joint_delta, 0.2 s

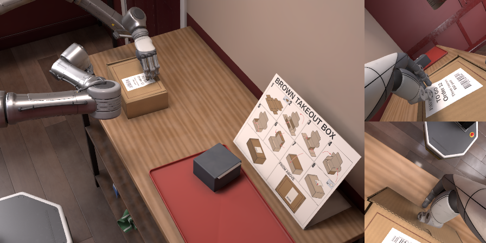R joints 81 26 -91 118 57 -83 -68, 564 39 50, 83 0 -56, -56 0 -83, 3, tips 16 37 134, 17 66 135, 7 47 80, -11 44 71. L joints 88 41 -117 67 20 48 63, 711 29 105, 0 -43 -90, 0 90 -43, 7, tips 17 -39 135, 25 -62 135, 7 -63 135, -11 -63 131. Torso joints 716. Base. Camera 267 -1413 1333, 27 66 -70, 92 -38 -1

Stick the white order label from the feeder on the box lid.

R500500501497502501497505t499496501i500500500m500500500r500500500 L493521509551490468489527t495526503i500500500m500500500r500499500 T499 B500500500
